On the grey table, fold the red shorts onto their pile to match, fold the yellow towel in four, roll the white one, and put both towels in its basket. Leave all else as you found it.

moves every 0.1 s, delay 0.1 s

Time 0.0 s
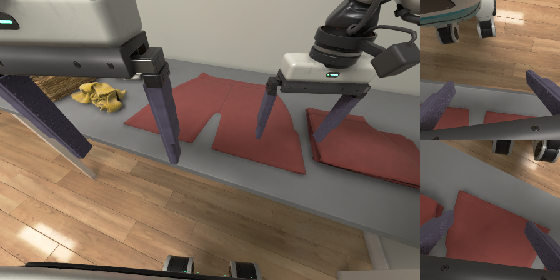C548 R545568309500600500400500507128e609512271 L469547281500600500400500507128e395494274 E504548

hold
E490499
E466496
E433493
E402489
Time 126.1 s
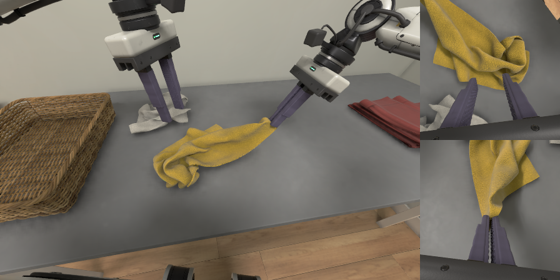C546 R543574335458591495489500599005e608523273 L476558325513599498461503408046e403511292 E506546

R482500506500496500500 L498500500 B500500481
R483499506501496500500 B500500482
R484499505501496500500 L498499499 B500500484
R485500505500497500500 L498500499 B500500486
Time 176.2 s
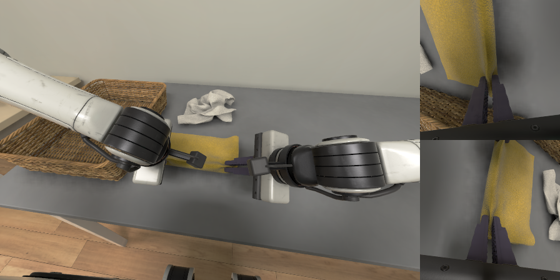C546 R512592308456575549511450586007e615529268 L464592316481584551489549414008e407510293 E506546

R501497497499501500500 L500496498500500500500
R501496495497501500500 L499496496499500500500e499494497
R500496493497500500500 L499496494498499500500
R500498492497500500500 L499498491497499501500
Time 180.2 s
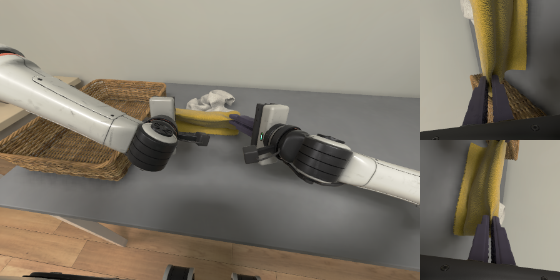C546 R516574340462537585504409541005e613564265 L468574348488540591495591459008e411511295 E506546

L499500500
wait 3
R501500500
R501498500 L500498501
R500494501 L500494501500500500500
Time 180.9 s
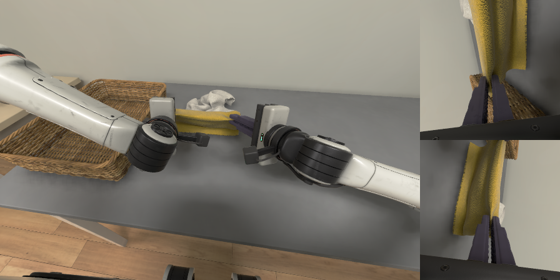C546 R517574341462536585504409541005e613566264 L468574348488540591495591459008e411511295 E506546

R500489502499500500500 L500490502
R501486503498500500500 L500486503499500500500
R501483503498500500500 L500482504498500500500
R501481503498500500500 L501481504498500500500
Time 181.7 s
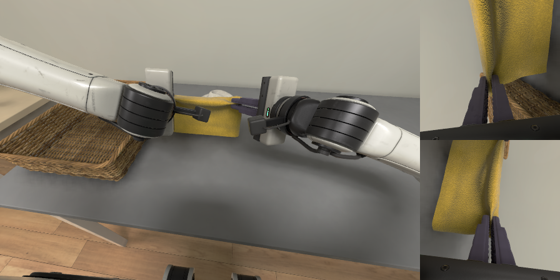C546 R517561343462540583505411545005e612558269 L469561351488544589495589455008e407505290 E506546

R500494502499500500500 L500494502
R500497501
L500499500
hold
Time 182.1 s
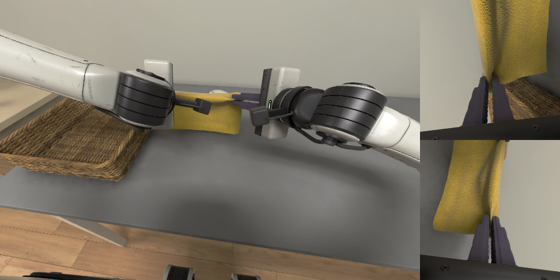C546 R517559343462541583505411546005e611556270 L469559351487545588495589454008e407503290 E506546

hold
hold
hold
hold
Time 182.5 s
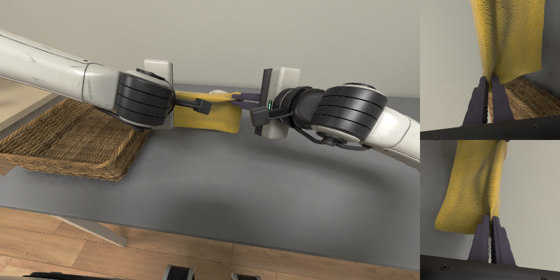C546 R517559343462541583505411546005e611556270 L469559351487545588495589454008e407503290 E506546

hold
hold
hold
hold
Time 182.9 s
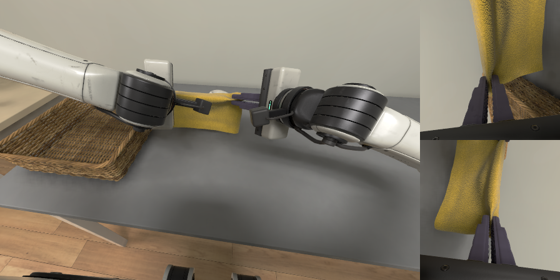C546 R517559343462541583505411546005e611556270 L469559351487545588495589454008e407503290 E506546

hold
hold
hold
hold
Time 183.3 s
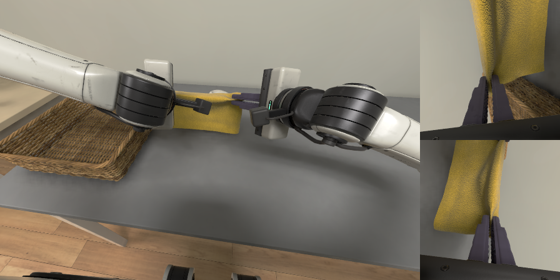C546 R517559343462541583505411546005e611556270 L469559351487545588495589454008e407503290 E506546

hold
hold
hold
hold
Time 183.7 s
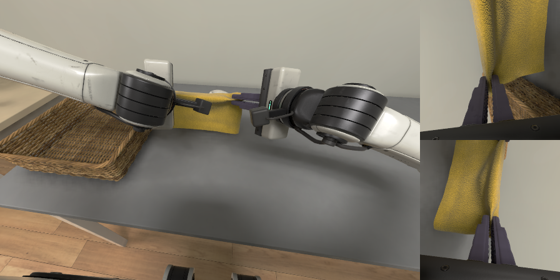C546 R517559343462541583505411546005e611556270 L469559351487545588495589454008e407503290 E506546

hold
hold
hold
hold
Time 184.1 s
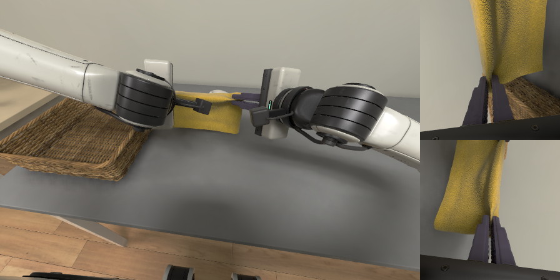C546 R517559343462541583505411546005e611556270 L469559351487545588495589454008e407503290 E506546

hold
hold
hold
hold
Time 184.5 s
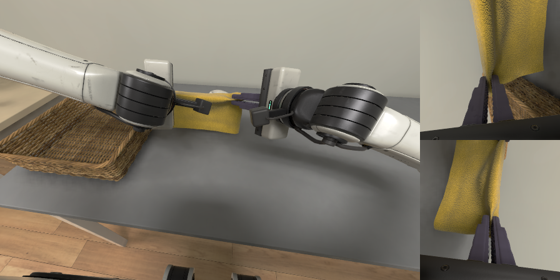C546 R517559343462541583505411546005e611556270 L469559351487545588495589454008e407503290 E506546

hold
R500500496497500501500 L499500496497500501500
R499499491494500501500 L498499491494500501500
R498498486491501501500 L498498485491500501500
R498499482488501502500 L497499482489500502500e496489491
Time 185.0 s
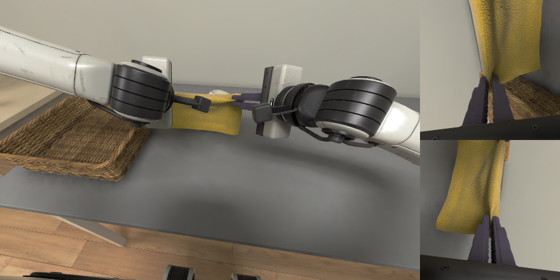C546 R517559341461545580506414551005e611555271 L468559349487550585494586449008e406502289 E506546

R497498479486500502500 L497499479486500503500
R497498476484500503500 L497498476483500503500
R497499475483500503500 L496498475482499503500
R497499476483500502500 L496499475483499503500
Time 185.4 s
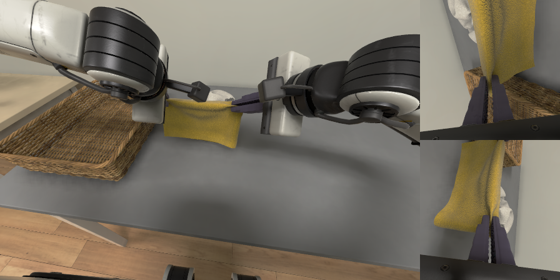C546 R515558331460560569510428569005e610550273 L467558339485567573491572431008e404498285 E506546

R497500476483500502500 L497500476483500502500
R496500476483500502500 L496501476483500502500
R496500476483500503500 L496501476483500503500
R497500477483500503500 L496501476483500503500
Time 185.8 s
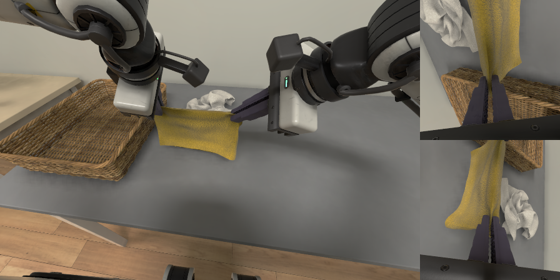C546 R514558320457574552512448585005e607546276 L465558328482582554489553416008e403497283 E506546

R497501477483499502500 L497501476483500503500
R497502476483499502500 L497502476483500503500e505497501
R497502475484500503500 L496502475482500503500
R496502474483500503500 L496502474482500503500
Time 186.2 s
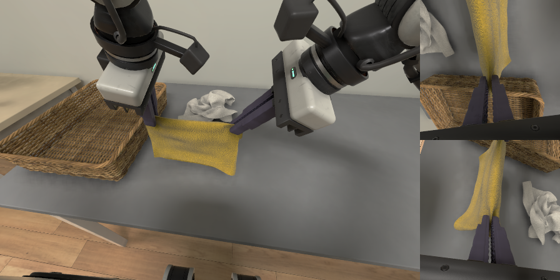C546 R512558309454583531513471595005e605544278 L464559317479593531487529405008e404496283 E506546

R496502474483500502500 L496502474483500503500
R497502474483500502500 L496502474483499503500
R497502475483500503500 L497502475483499503500e506498502
R497502477483500503500 L497502477483500503500e508493499
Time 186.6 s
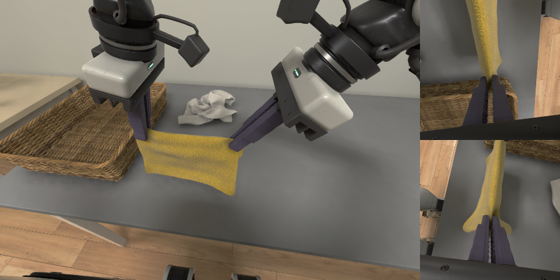C546 R511559298450586510514496599004e604545279 L462559305475597507487503401008e406497285 E506546

R497502479483500502500 L497502479483500503500e509492499
R497502482483499502500 L497502482483500503500e509495501
R498503487483499503500 L497502486483500503500e510501505
R499503490483500503500 L498503490482500503500e512503508
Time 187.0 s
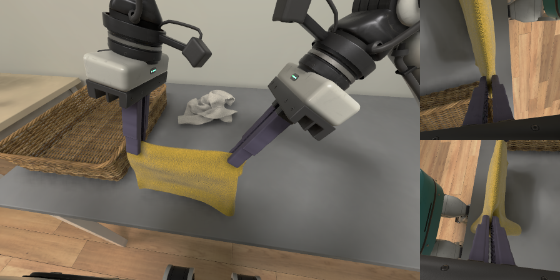C546 R509560289447584488513522597004e603547279 L461560297471594483487478403008e409494285 E506546

R499506495483500502500 L499506495482500503500e515503509
R500510499483500502500 L500510499483500503500e516509513
R501515503483500503500 L500515503483500503500e516517518
R501518506483500503500 L501518506484500503500e517521519
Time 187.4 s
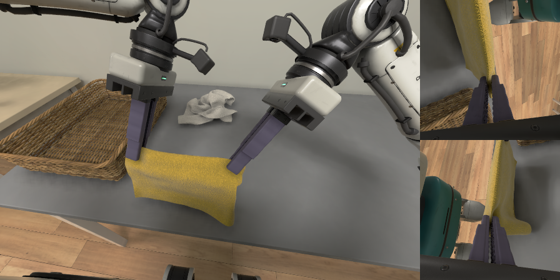C546 R509563288444576467512547588004e601553279 L461563295467585458488453413008e415496289 E506546

R501518510486500502500 L501519510486500502500e519518516
R502517513489500501500 L501517513489500502500e521513512
R502514514493500501500 L502513514493501501500e518512510
R502511513495500501500 L502511513495501501500e514512508
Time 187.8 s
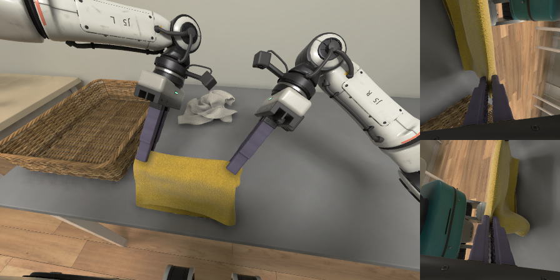C546 R510571292442566453510564576004e599560279 L462571300465574443490436424008e424504296 E506546

R501507510497501500500 L501508510497500501500
R501505508 L501505507
R501503504499500500500 L500502504499500500500
L500501501
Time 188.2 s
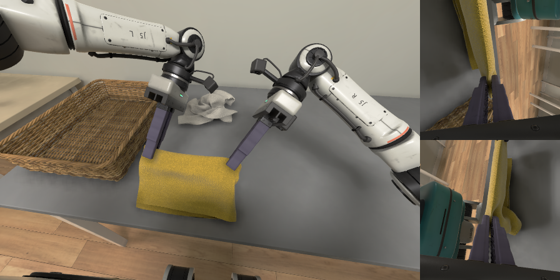C546 R510574297441564451510566574004e597562279 L462574304464572440491434426008e429508299 E506546

hold
hold
hold
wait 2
R500495499 L499495499
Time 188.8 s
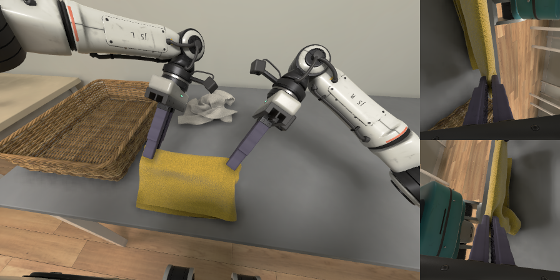C546 R510575297441564450510567574004e597562280 L462575304464572440491433426008e429509299 E506546

R500490497 L499490497e501491496
R499485494 L499486494e502485493
R499482492 L499483492e501482491
R498480489 L498480489499501500500e498482490
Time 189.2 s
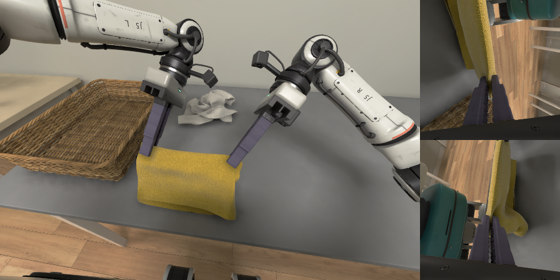C546 R510569295441564451510566574004e597560280 L462570302464572440491433426008e429505297 E506546

R498481485 L498481485499501501500e495483489
R497488479 L497487479e491487490
R497495475 L496495475e488490492
R496499473498500501500 L496500473498500500500e487493493
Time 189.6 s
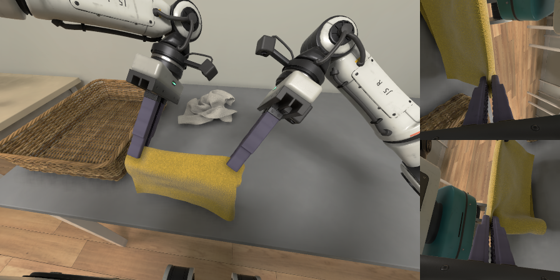C546 R509563287441564451510566574004e599558280 L461563294463572440490433426008e427497293 E506546

R496501473 L496501473497500500500e488495493
R497502473497499500500 L496501473
R497502473497499500500 L497502473497500500500
R497503473497500501500 L497503473497500500500
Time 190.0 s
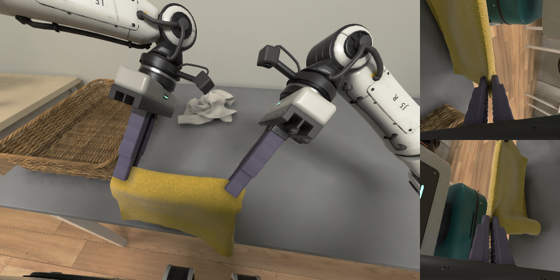C546 R507563275441563449510568573004e602560277 L459563282463570439490432427008e421494289 E506546

R496505474497500501500 L496505474497499501500
R496509476497500500500 L496509476497500501500e494499498
R497514478497500500500 L497514478497500500500e497501500
R498518482 L498518482497500500500
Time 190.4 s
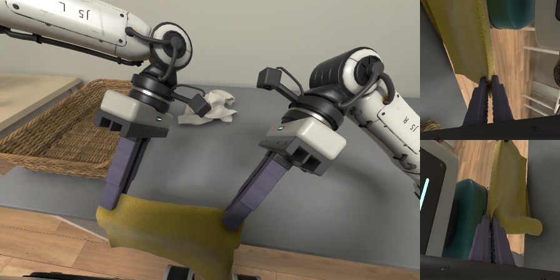C546 R506567264441561447510570570004e605563274 L457567271463568437491429430008e418493288 E506546

R498521486498500501500 L498521486
R499523491 L498523491
R500522495 L499522495
R500520498 L500520498
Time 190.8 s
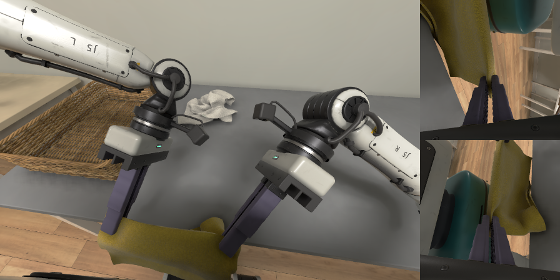C546 R505576258440559446509572569004e607569268 L457577265463567435491428431008e417497290 E506546

R500517499 L500517499e504505505
R500513500 L500512500
R501509500 L500508500
R500504500 L500505500
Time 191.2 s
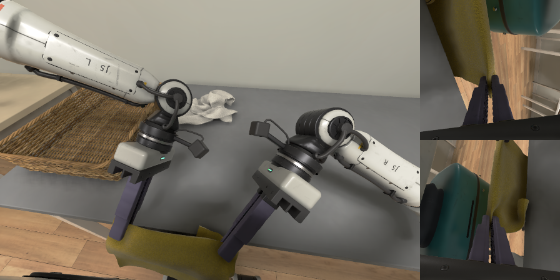C546 R505584258440559446509572569004e608573265 L457584265463567435491428431008e419500293 E506546

R500501500
hold
hold
hold
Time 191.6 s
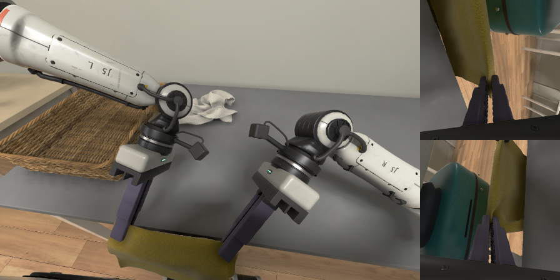C546 R505584258440559446509572569004e608573265 L457584265463567436491428431008e419500293 E506546

hold
hold
hold
hold
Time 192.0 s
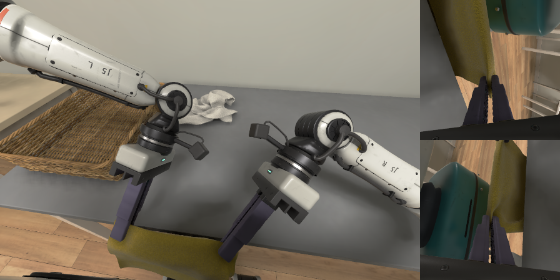C546 R505584258440559446509572569004e608573265 L457584265463567436491428431008e419500293 E506546

hold
hold
hold
hold
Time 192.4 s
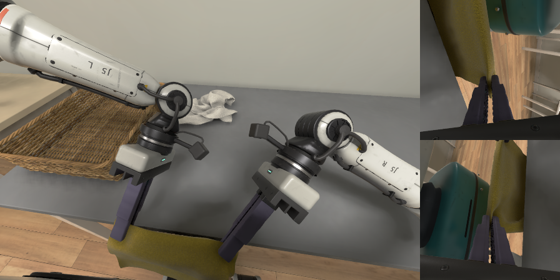C546 R505584258440559446509572569004e608573265 L457584265463567436491428431008e419500293 E506546

hold
hold
hold
hold
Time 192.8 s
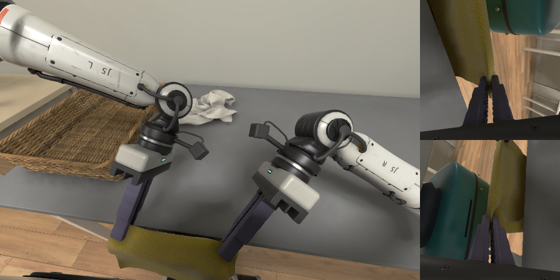C546 R505584258440559446509572569004e608573265 L457584265463567436491428431008e419500293 E506546

hold
Re504491502
Re509479504
Re512471504
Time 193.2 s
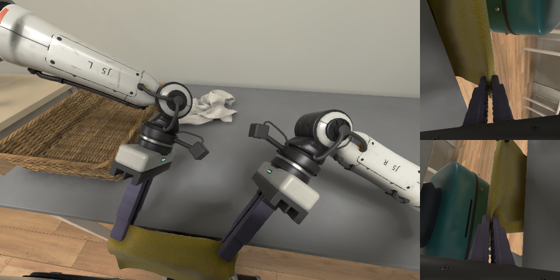C546 R505584258440559446509572569004e610569266 L457584265463567436491428431008e419500293 E506546

Re512470503
Re509471503
Re508470503
Re506470503
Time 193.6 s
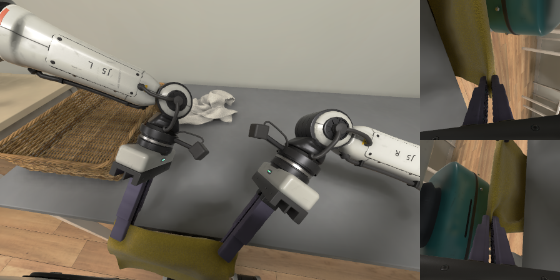C546 R505584258440559446509572569004e614559267 L457584265463567436491428431008e419500293 E506546

Re504470503
Re502471503
Re501474502
Re499479502
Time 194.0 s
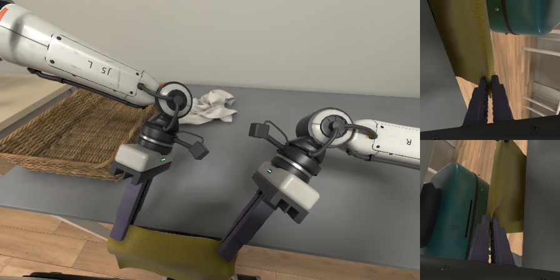C546 R505584258440559446509572569004e616545268 L457584265463567436491428431008e419500293 E506546

hold
hold
hold
hold
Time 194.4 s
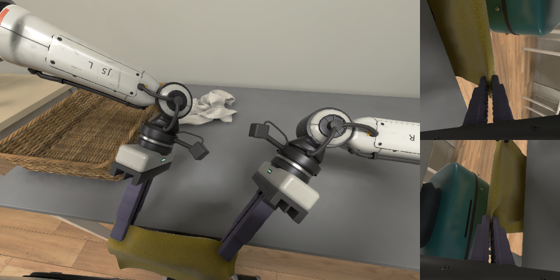C546 R505584258440559446509572569004e616540268 L457584265463567436491428431008e419500293 E506546

hold
hold
hold
R501501503 L500500504
R501502507 L501502508
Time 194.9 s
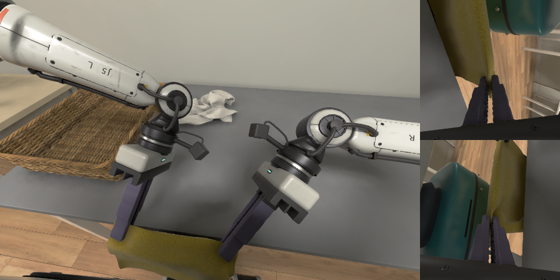C546 R505584258440559446509572569004e616540268 L457584265463567436491428431008e419500293 E506546

R502503512500500499500 L502503511
R502504515 L502504515500499501500
R502504517500499500500 L502504518
R503504520501499500500 L503504520500500500500
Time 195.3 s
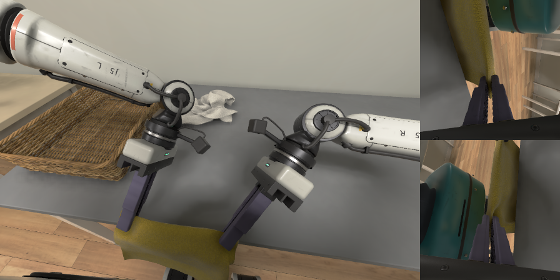C546 R506585263441560447509571570004e615541270 L457585270463567435492428431008e420502294 E506546

R504504521 L503504521501500500500
R503504521 L503504521e508503503
R503503521501501500500e496498504 L502503521
R503503522 L502502522501500500500
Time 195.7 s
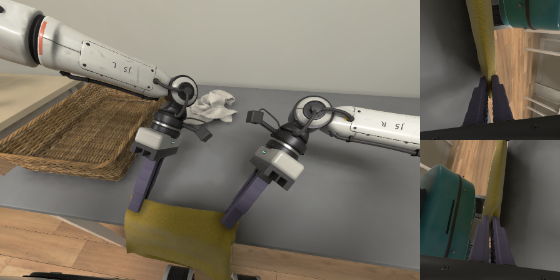C546 R507587272441561447509571570004e613542272 L459587279464568436492429430008e423505296 E506546

R503502522501500499500 L503503522
R503502522 L503502521501501500500
R503502522501500500500 L503502521501501500500
R503502521501500500500 L503502522501500500500
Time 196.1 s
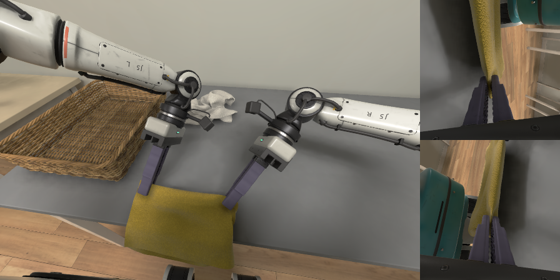C546 R508588282441562448510569571004e610542274 L460588289464568437491430429008e427508298 E506546

R503502521501500500500 L503502522501500500500
R503502522501500500500 L503502521
R503502522502500500500 L503502521502500500500
R503501521 L503502522e511504502
